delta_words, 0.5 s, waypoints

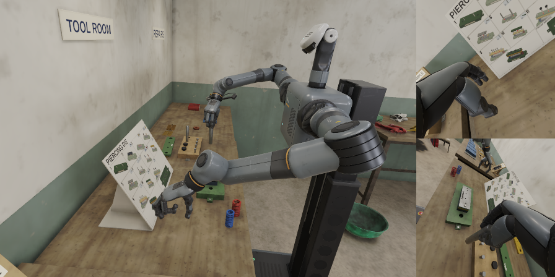R 49 430 1245, -1 100 -3, -46 -3 -89, 12, tips 16 32 123, 25 59 124, 6 62 124, -14 42 56. L -75 523 627, 0 100 -1, 100 0 -6, 65, tips 17 -6 123, 27 -87 125, 6 -87 125, -13 -40 66. Base. Camera 633, 2 38 92, 100 -6 0

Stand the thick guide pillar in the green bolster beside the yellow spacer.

R right 11 down 27 near 105 ccw 20 close 12t506531487i499484493m500484492r500500500 L right 0t500500500i500500500m500499499r500500500 B500500500
